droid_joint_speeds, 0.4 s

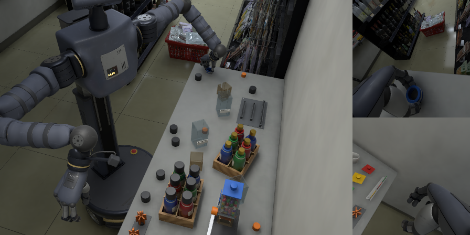R joints 105 72 -98 105 59 -101 97, 510 -475 1091, 0 0 -100, 35 -94 0, 38, tips 15 20 125, 23 74 125, 6 74 125, -10 40 66, -22 39 60. L joints 92 104 -132 94 68 -83 157, 148 657 816, 0 0 -100, 92 -38 0, 33, tips 15 -21 124, 24 -70 125, 6 -69 125, -10 -40 65, -21 -39 58. Torso joints 728. Base. Camera 1015 -645 1927, -47 54 -70, 75 67 2

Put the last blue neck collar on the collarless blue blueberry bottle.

[0.00, 0.00, 0.00, 0.00, 0.00, 0.00, 0.00, 0.61, 0.000, 0.000, 0.000, 0.000, 0.000, 0.000, 0.000, 0.000, 0.000, 0.000, 0.000, 0.000, 0.000, 0.000, 0.000, -0.02, 0.12, 0.22, 0.11, -0.05, -0.20, -0.07, 0.82, 0.000, -0.012, -0.003, 0.000, 0.010, -0.002, 0.000, 0.007, -0.002, 0.000, 0.000, -0.006, 0.001, 0.000, -0.006, 0.000, 0.000, 0.000, 0.000]
